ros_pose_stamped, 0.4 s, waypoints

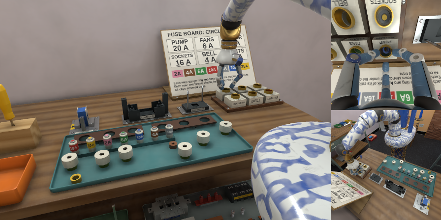R 672 -58 69, -1 1 -100, 52 85 1, 33, tips 0 -24 146, 22 12 147, -20 12 147. Base. Camera -110 384 371, 88 -21 -43, -24 -97 -4
pose: {position: {x: 0.6717, y: -0.0583, z: 0.0691}, orientation: {x: -0.273, y: -0.962, z: -0.004, w: 0.004}}
gripper: {position: 0.0326}
thumb: {thumb_x: 0.0000, thumb_y: -0.0242, thumb_z: 0.1465}
index: {index_x: 0.0218, index_y: 0.0125, index_z: 0.1469}
middle: {middle_x: -0.0205, middle_y: 0.0118, middle_z: 0.1469}
base: {forward: 0.0000, left: 0.0000, turn_left: 0.000}

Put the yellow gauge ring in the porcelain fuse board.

pose: {position: {x: 0.6692, y: -0.0547, z: 0.0937}, orientation: {x: -0.273, y: -0.962, z: -0.004, w: 0.004}}
gripper: {position: 0.0324}
thumb: {thumb_x: 0.0000, thumb_y: -0.0247, thumb_z: 0.1465}
index: {index_x: 0.0216, index_y: 0.0124, index_z: 0.1469}
middle: {middle_x: -0.0206, middle_y: 0.0120, middle_z: 0.1468}
base: {forward: 0.0001, left: -0.0001, turn_left: 0.000}
